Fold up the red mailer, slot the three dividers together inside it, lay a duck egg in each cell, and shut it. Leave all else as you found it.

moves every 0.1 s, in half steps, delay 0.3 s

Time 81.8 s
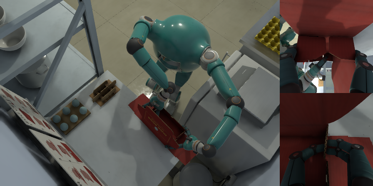C563 R522834380448573456433497574000t500491630i512508632m488506630e504756450 L564831347444567549431495428126t500580642i512425645m488422644e639785380

Ri500487492m500487490
hold
Rt500508495i500490494m500490493
Rt500503498i500496498m500496498
Rt500499500i500501500m500501500
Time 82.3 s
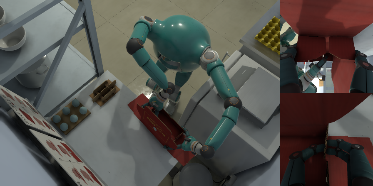C563 R521834380447573456434497575000t500491630i512509632m488506630e504757450 L563831346445567550430495429126t500580642i512425645m488422644e636785379

R508498497t500498500i500502500m500502500
Rt500496499i500502499m500503499
Rt500495500i500503499m500503499
Rt500489500i500510498m500512499
Rt500482501i500518497m500522499
Rt500480502i500524499m500525501 L498506500498500500500
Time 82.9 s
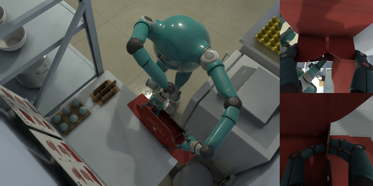C563 R522834380448573456433498574007t500488630i512513633m488510631e504757450 L562831347445567550430495429126t500580642i512426645m488423644e636785379

Ri500514502m500515503
Ri500505502
Ri500499502m500500502 Lt500477507i500519505m500519506
hold
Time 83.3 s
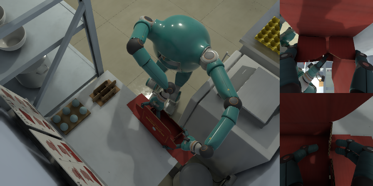C563 R522834380448573456433498574046t500469631i512533631m488532631e504757450 L562831347445567550430495429126t500580642i512426646m488423644e636785379

Rm500499500
R500500502 Lt500482506i500514504m500513505
R503490508498504498500 Lt500488505i500509503m500507504
R511478517496506498500 Lt500492504i500506503m500504503
R520466525498504498500 Lt500495503i500503502m500504502
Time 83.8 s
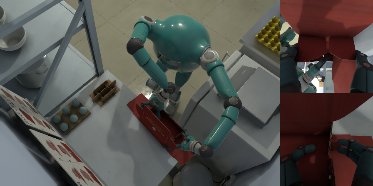C563 R522834380448573456433498574053t500465632i512534633m488534633e504757450 L562831347445567550430495429126t500581642i512427646m488425644e636785379

R528458530e493486510 Lt500493503i500505502m500507503
R528440536e481490511 Lt500490504i500507502m500509503
R519432541498504498500e475486514 Lt500483507i500512504m500513505
R505442544485518491500 Lt500476508i500518505m500519506
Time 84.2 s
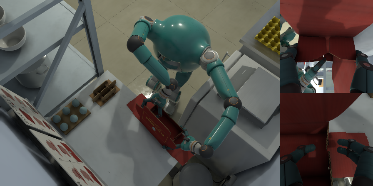C563 R526828384448573456435500576052t500465632i512534633m488534633e504753452 L562831347445567550430495429126t500582641i512425646m488421644e636785379

R493460546473534480500e471486518 Lt500476508i500519505
R487474547466544474500e463500514 Lt500475509i500520506m500519507
R481480545464546474500e465500514 Lt500478508i500518505m500515506
R481484547462546473500e473490518 Lt500481507i500515505m500512505
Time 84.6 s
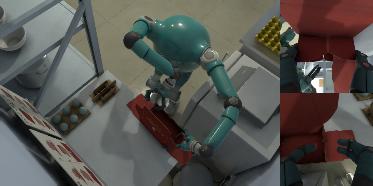C563 R529815393447572455443509581052t500465632i512534633m488534633e500750455 L562831347445567550430495429126t500581642i512426646m488424644e636785379

R481490547462546471500 Lt500484506i500512504m500510504
R481502549462546471500 Lt500486506i500510504m500509504
R481516547462546471500 Lt500488506i500509504m500507504
R485528541462546471500 Lt500488505i500509503
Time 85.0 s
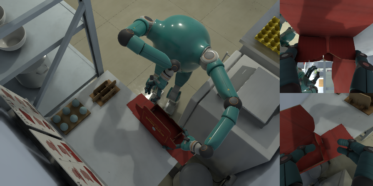C563 R525811404446570453477541588052t500465632i512534633m488534633e492748459 L562831347445567550430495429126t500581642i512427646m488424644e636785379

R490538535462544471500e494510496 Lt500480507i500514504m500514505
R490544531462544469500e502508494 Lt500472509i500520505m500521507
R492546528460544469500e505512488 Li500520506m500521507
R492548526460544469500e503524482 Li500520506
